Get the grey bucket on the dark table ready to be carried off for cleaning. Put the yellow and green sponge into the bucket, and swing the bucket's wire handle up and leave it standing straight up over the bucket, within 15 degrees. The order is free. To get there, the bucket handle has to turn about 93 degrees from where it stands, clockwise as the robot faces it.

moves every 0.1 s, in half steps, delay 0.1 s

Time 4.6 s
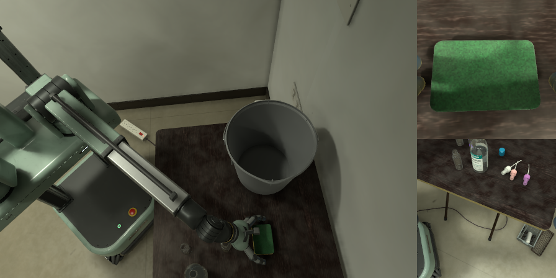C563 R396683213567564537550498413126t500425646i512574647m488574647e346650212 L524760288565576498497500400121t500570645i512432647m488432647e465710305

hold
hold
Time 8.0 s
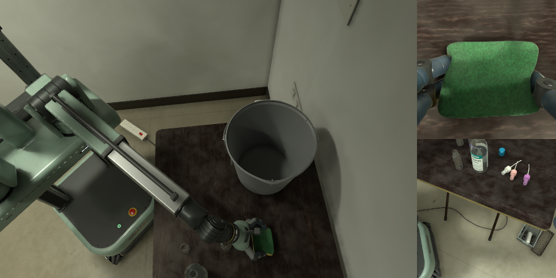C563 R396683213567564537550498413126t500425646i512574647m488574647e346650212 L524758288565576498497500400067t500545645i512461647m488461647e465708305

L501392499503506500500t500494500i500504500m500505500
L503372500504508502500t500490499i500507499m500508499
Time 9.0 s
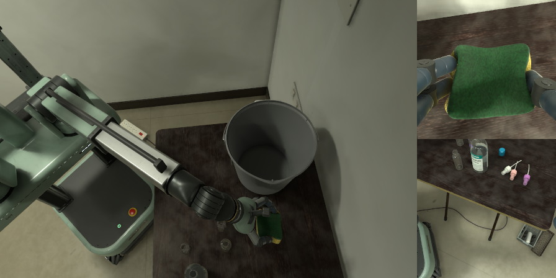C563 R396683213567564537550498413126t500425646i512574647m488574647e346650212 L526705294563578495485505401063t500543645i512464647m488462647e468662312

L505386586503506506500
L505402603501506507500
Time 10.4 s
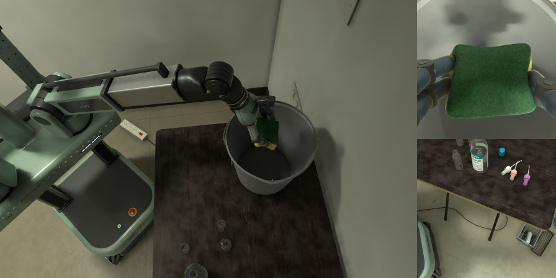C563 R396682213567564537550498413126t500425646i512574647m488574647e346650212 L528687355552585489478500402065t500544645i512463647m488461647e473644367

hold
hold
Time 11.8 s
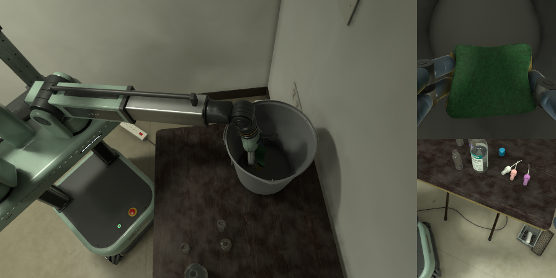C563 R396682213567564537550497413126t500425646i512574647m488574647e346650212 L523737356517598496479500402065t500544646i512463647m488461647e488678364

L493582501504500518500
L494562500503500514500
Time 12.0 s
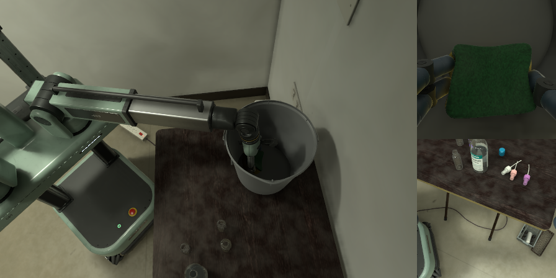C563 R396682213567564537550497413126t500425646i512574647m488574647e346650212 L522744356512599497479500402066t500545646i512463647m488461647e490685363

L496536501t500493500i500504500m500506500
Lm500506499
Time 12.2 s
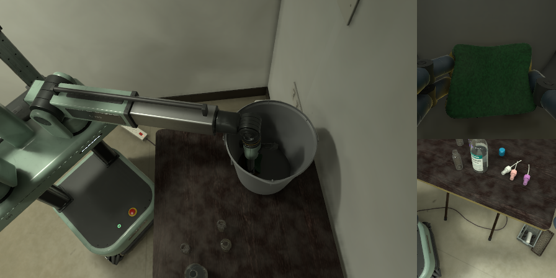C563 R396683213567564537550498413126t500425646i512574647m488574647e346650212 L521749356509600497479499402066t500545646i512463647m488461647e492688363

L499504501
hold
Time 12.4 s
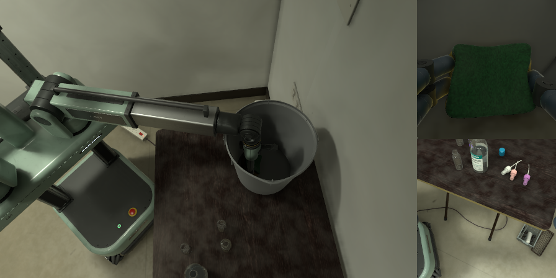C563 R396682213567564537550498413126t500425646i512574647m488574647e346650212 L521749356508600497479499402064t500544646i512463647m488461647e492688363

Lt500495499
Li500503500m500504500
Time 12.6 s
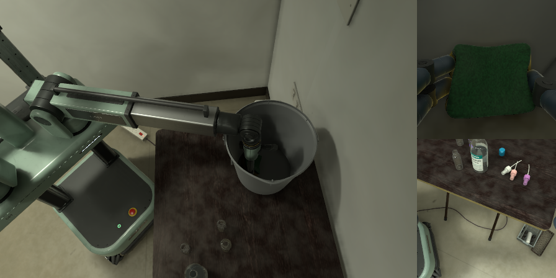C563 R396683213567564537550498413126t500425646i512574647m488574647e346650212 L521749356508600497479499402064t500544646i512463647m488462647e492689363

Lt500497500i500501500m500502500
L500496500t500505501i500491501m500493501
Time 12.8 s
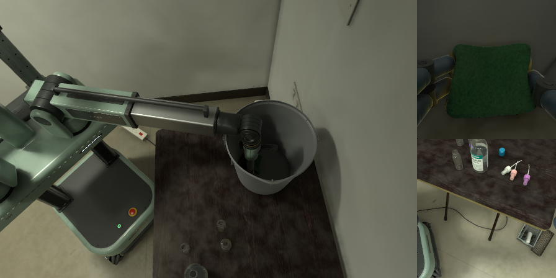C563 R396683213567564537550498413126t500425646i512574647m488574647e346650212 L521749356508600497479499402065t500544645i512463647m488461647e492689363

Lt500513500i500481500m500483500
Lt500515499i500480499m500482499
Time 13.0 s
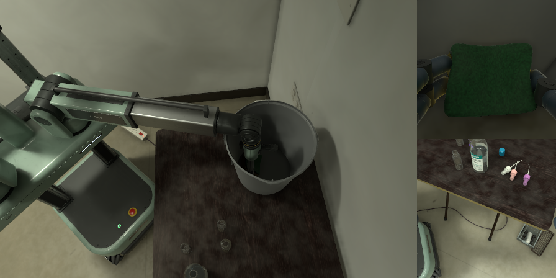C563 R396682213567564537550498413126t500425646i512574647m488574647e346650212 L521749356508600497479499402080t500551646i512454648m488453648e492688363

Lt500512499i500484498m500485498
Li500491499
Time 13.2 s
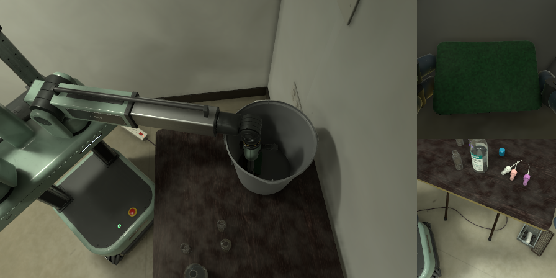C563 R396682213567564537550498413126t500425646i512574647m488574647e346650212 L521749356508600497479499402099t500559645i512443647m488443647e492688363

Lt500502500i500497500m500497500
hold
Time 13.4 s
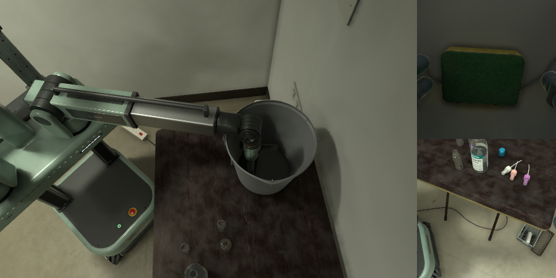C563 R396682213567564537550498413126t500425646i512574647m488574647e346650212 L521749356508600497479499402106t500562645i512439646m488439646e492688363

L500494500t500488500i500507500m500508500
L501474499500500497500t500485500i500512500m500513500
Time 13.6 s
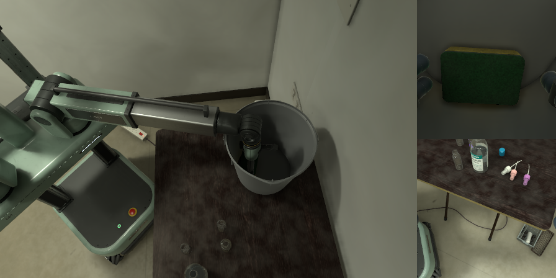C563 R396682213567564537550498413126t500425646i512574647m488574647e346650212 L521749356508600497479499402104t500561645i512440647m488440646e492688363

L504446499499500493500t500488500i500512500m500512500
L509412497499500487500i500511500m500506500
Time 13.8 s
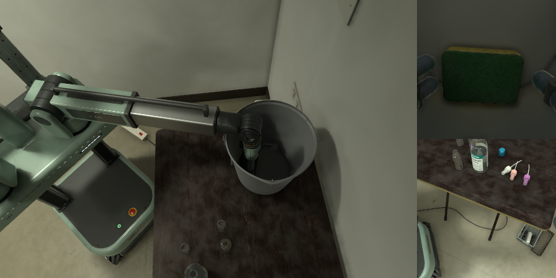C563 R396683213567564537550498413126t500425646i512574647m488574647e346650212 L522746356510600497479500402082t500549645i512449647m488450646e491686363

L513384499498500483500i500505500m500506500
L514366497498500480500t500498500i500504500
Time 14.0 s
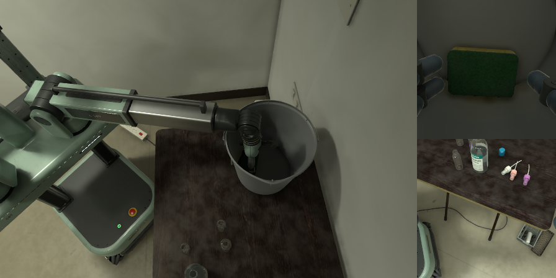C563 R396682213567564537550498413126t500425646i512574647m488574647e346650212 L522740356513599497479500402079t500548645i512453647m488451646e491683363

L517356498496500479500t500505500
L517352498496500479500t500499500i500507500m500506500
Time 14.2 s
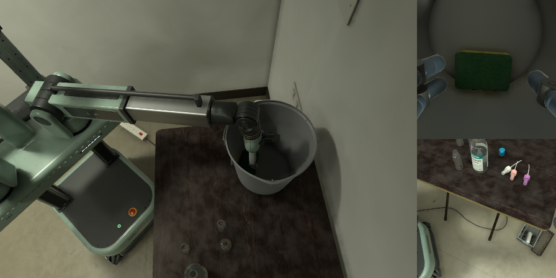C563 R396683213567564537550498413126t500425646i512574647m488574647e346650212 L524726356520598496479500402076t500548645i512455647m488455646e488670363

L517354498493498479500t500501500i500501500m500501500
L515366505485494481500t500495500i500503500m500504500
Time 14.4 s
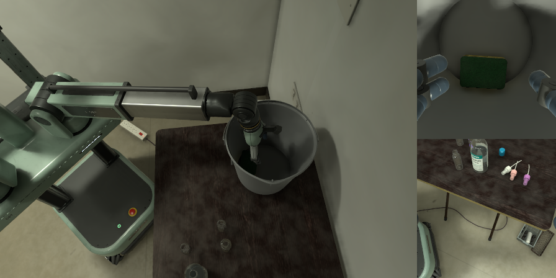C563 R396683213567564537550498413126t500425646i512574647m488574647e346650212 L526714355526597495479500402074t500549645i512458647m488457646e486660364

L512380516475490485500i500498500m500499500
L508396537465486487500t500497500
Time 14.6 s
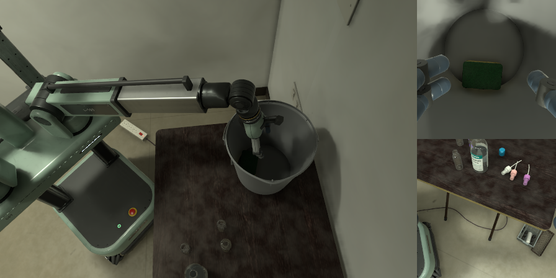C563 R396683213567564537550498413126t500425646i512574647m488574647e346650212 L527706356529595492480498402072t500547645i512458647m488458646e486656365

L503406558458484488500m500498500
L501418576454482489500
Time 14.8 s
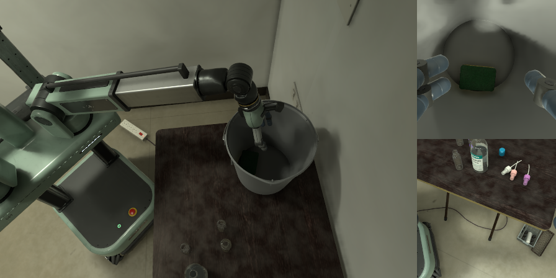C563 R396683213567564537550498413126t500425646i512574647m488574647e346650212 L528696360534592481485486402071t500545645i512456647m488457646e483647374

L501426591452482491500
L499442598452484491500
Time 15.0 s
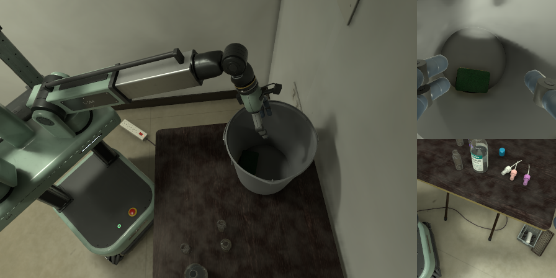C563 R396682213567564537550498413126t500425646i512574647m488574647e346650212 L528691364537589473488476404072t500545645i512456647m488457646e482646380

L499456600452484491500
L498474599452484491500
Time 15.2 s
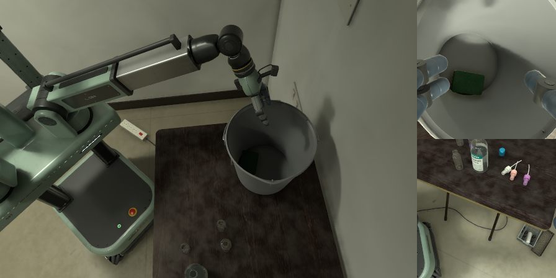C563 R396682213567564537550498413126t500425646i512574647m488574647e346650212 L528685374542582461493460408072t500545645i512456647m488456646e479644397

L498490593452482491500
L500508586452484491500
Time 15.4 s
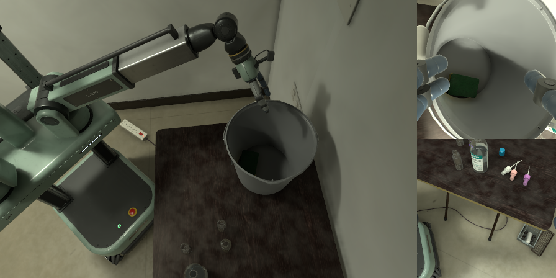C563 R396682213567564537550498413126t500425646i512574647m488574647e346650212 L528684382546575453496449414072t500545645i512456647m488456646e476646408

L500520578452484491500
L500534569452484491500
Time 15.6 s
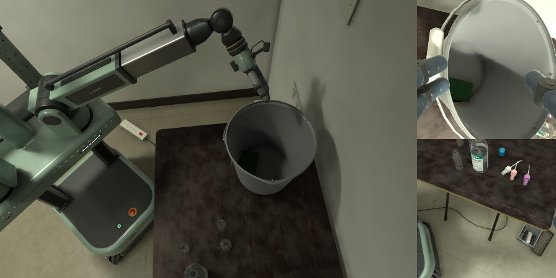C563 R396682213567564537550498413126t500425646i512574647m488574647e346650212 L528685387549569447497440420072t500545645i512456647m488456646e475649412

L500544561452484491500
L499554551452484491500
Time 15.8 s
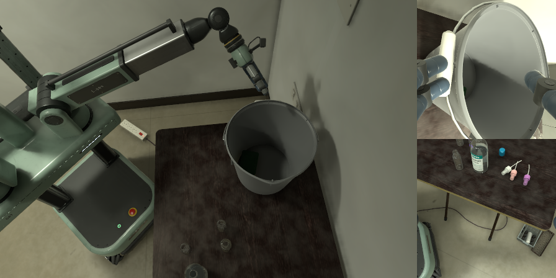C563 R396682213567564537550497413126t500425646i512574647m488574647e346650212 L528688393554558439499427431072t500545645i512456647m488456646e471659424

L499560542452484491500
L499562534452486491500
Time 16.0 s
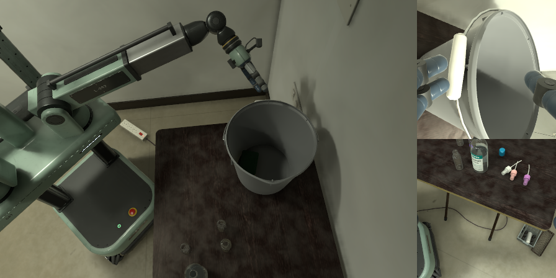C563 R396682213567564537550497413126t500425646i512574647m488574647e346650212 L528693397559547434500419442072t500545645i512456647m488456646e469668429

L499560525455486491500
L500550517462488492500
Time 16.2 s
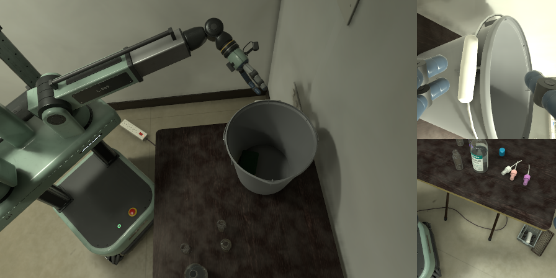C563 R396682213567564537550497413126t500425646i512574647m488574647e346650212 L528698399562537431500412453072t500545645i512456647m488456646e467678433

L498540513470490495500
L498524507482494498500
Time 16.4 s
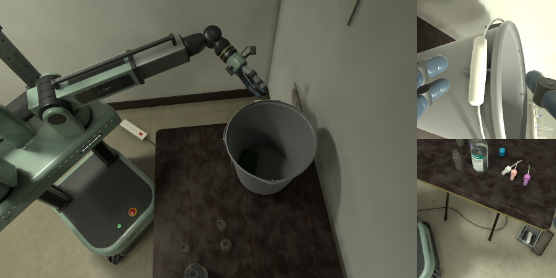C563 R396682213567564537550497413126t500425646i512574647m488574647e346650212 L528701400565529430500408462072t500545645i512456647m488456646e465685434

hold
hold
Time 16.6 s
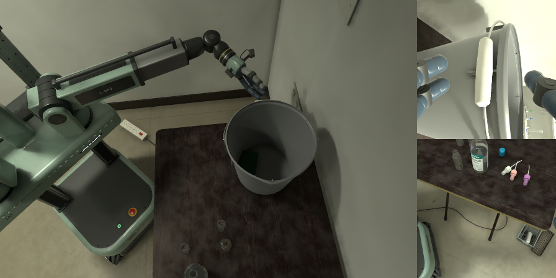C563 R396682213567564537550497413126t500425646i512574647m488574647e346650212 L528703401566526430500406465072t500545645i512456647m488456646e465687435

L500498500
hold
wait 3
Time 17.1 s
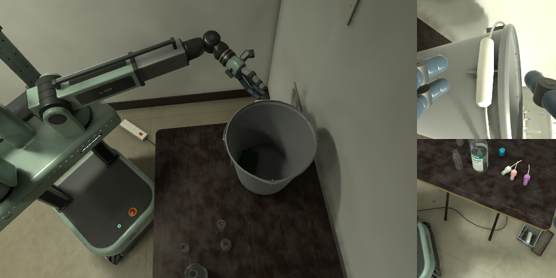C563 R396682213567564537550497413126t500425646i512574647m488574647e346650212 L528703401566526430500406465072t500545645i512456647m488456646e465687435

L499498499
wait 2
L509498483500502500500
L519496468499504499500
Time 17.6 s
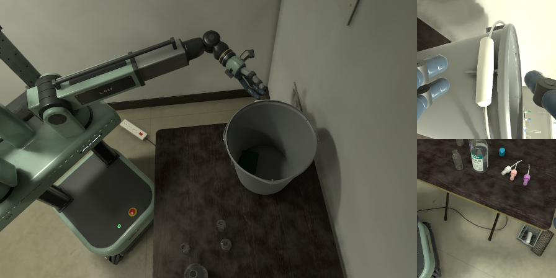C563 R396682213567564537550497413126t500425646i512574647m488574647e346650212 L528703401566526430500406465072t500545645i512456647m488456646e465687435

L529496455499506499500
L531494451500508500500
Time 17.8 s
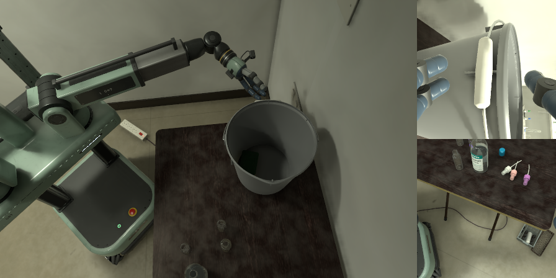C563 R396682213567564537550497413126t500425646i512574647m488574647e346650212 L529703399566526429500406466072t500545645i512456647m488456646e466687434

L526484458500508500500
L520470466501506499500
